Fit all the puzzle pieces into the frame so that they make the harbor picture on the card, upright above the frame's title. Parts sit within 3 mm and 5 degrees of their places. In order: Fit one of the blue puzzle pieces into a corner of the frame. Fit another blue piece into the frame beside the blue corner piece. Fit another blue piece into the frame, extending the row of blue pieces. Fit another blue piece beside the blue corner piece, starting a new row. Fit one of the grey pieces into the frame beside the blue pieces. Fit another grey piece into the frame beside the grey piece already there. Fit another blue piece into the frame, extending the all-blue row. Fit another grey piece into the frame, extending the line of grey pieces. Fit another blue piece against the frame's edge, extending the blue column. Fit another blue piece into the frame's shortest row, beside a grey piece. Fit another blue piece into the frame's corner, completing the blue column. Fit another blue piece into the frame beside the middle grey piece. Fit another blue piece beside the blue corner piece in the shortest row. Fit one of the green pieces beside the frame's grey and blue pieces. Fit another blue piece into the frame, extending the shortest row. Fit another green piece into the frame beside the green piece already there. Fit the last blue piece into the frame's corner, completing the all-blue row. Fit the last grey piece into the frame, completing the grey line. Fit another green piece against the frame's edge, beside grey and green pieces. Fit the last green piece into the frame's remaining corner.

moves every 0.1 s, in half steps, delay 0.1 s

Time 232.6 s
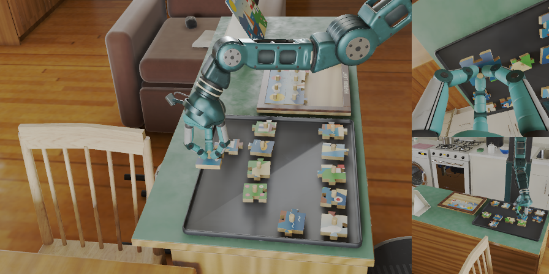C535 R485683504502600502590497544007t500488652i510506652m489506651e565626518

R547524645
R558524643503502496500
R567524640501502494500
R576524634
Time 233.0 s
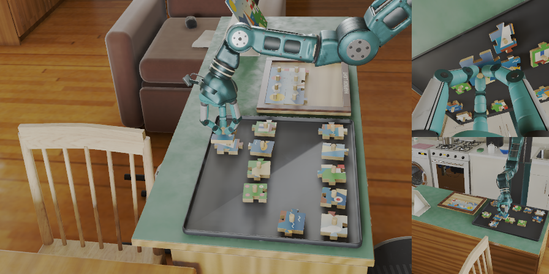C535 R495689536505600503590494542007t500488652i510506652m489506651e573635533

R583524629501500496500
R591522624501500496500
R599520617498498498500
R610518609
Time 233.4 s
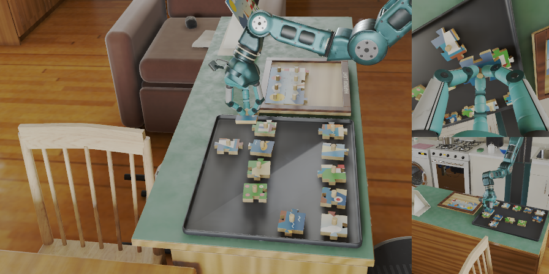C535 R512694564507600503590492542007t500488652i510506652m489506651e585641544

R617518604498498500500t500507497i493495496m506496497
R624516595498498502500t500507496i491494495m507495496
R630514586497496506500t500508496i491494495m508495496
R625510569499496508500i491494495m508495496
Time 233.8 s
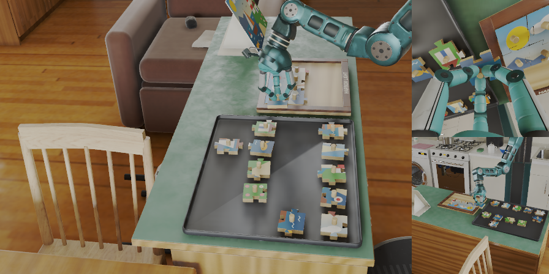C535 R537698586506600501590494544007t500488652i510506652m489506651e600647551

R611508552499496506500i491494495m508495496
R582512533499496504500i491494495m508495496
R546518518500498502500
R519520507
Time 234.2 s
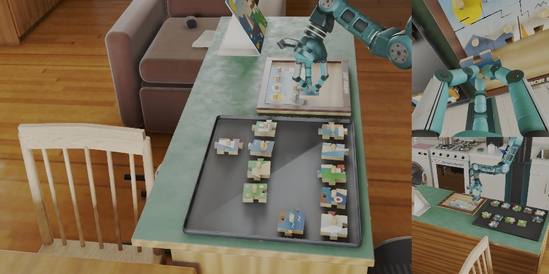C535 R560700598500600500589500547007t500489651i510506652m489506652e613651552

R504518503
R500512500
hold
hold
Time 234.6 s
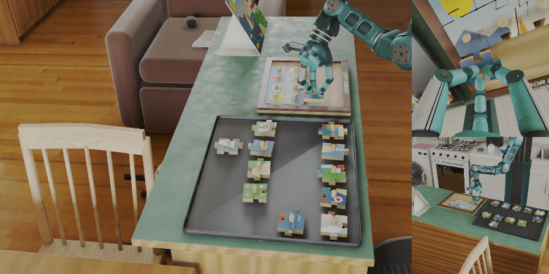C535 R563704599500600500588500547007t500489651i510506652m489506652e614652552

hold
R498500500
R498502500
R498506500
